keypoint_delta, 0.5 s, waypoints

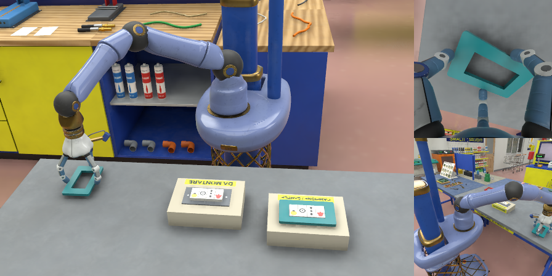R -435 822 1130, 0 100 0, -13 0 -99, 99, tips 0 -59 146, 50 28 146, -48 28 146. Base. Camera 847, -3 53 85, 100 6 0

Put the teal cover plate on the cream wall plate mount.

R554432475468500487535500517t500504500i493497500m507496500 B500500500
